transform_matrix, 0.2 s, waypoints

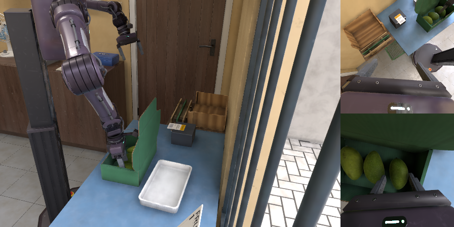R 217 -297 59, 20 -6 -98, -27 -96 0, 63. L 383 287 369, 26 -43 -86, -95 -29 -14, 110. Base. Camera 95 -1191 767, 30 84 -46, 95 -32 4
right matrix: 0.942 -0.272 0.197 0.217 -0.265 -0.962 -0.058 -0.297 0.205 0.002 -0.979 0.059; gripper: 0.063
left matrix: 0.186 -0.948 0.258 0.383 -0.856 -0.285 -0.431 0.287 0.482 -0.141 -0.865 0.369; gripper: 0.110
base: 0.000 0.000 0.000

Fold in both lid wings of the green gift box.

right matrix: 0.942 -0.271 0.196 0.205 -0.265 -0.963 -0.057 -0.289 0.204 0.002 -0.979 0.135
left matrix: 0.186 -0.948 0.258 0.383 -0.856 -0.285 -0.431 0.286 0.482 -0.141 -0.865 0.369
base: 0.000 -0.001 0.001
